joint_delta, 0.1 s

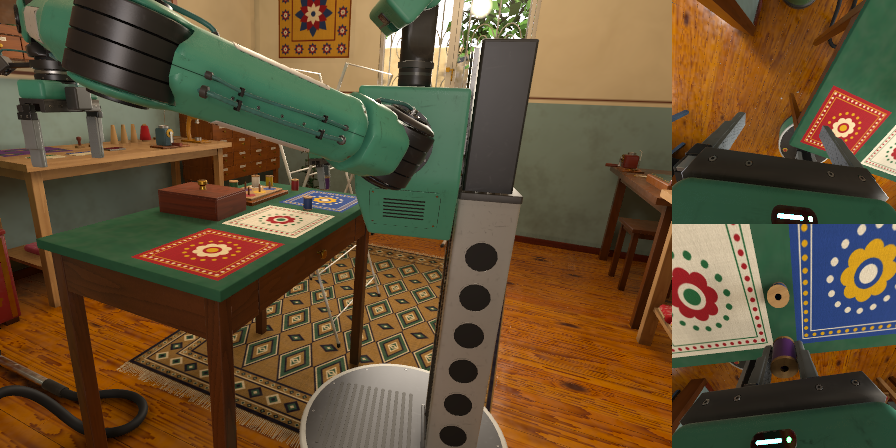R joints 99 88 -99 138 -83 93 -120, 332 -357 877, -13 2 -99, -16 -99 0, 32. L joints 116 50 -103 89 -74 98 -142, 619 352 1040, 0 0 -100, 0 -100 0, 110. Torso joints 519. Base. Camera 26 936 1148, 19 -94 -29, -98 -21 4

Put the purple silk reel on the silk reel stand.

R513472526441529530472494 L500499500499500500500500 B500500500
